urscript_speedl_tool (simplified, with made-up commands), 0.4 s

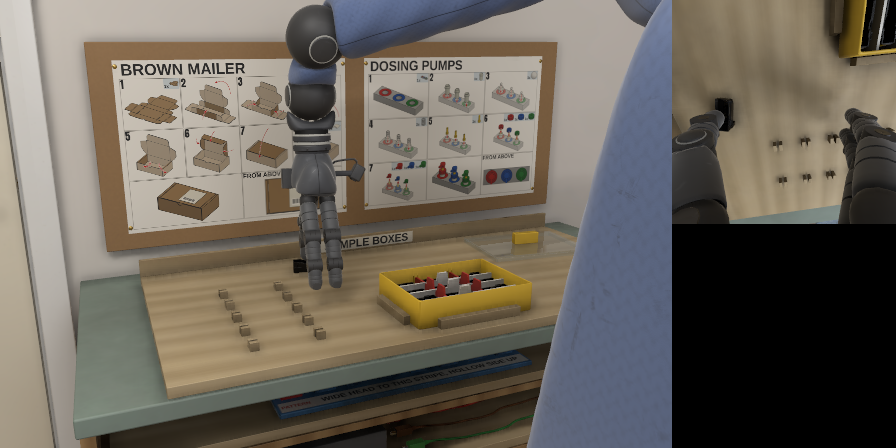R -38 305 953, 1 100 -7, 20 -7 -98, 152, tips 0 -92 176, 15 91 178, -15 90 178. Base. Camera 364, 0 25 97, 100 1 0

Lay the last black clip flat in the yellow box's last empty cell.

speedl(in_tool([0.001, -0.003, -0.016, 0.00, 0.00, 0.00]), a=5)
rq_move(0)
set_thumb([0.000, -0.003, 0.000])
set_index([0.000, 0.000, 0.000])
set_middle([0.000, 0.000, 0.000])
set_base([0.000, 0.000, 0.000])
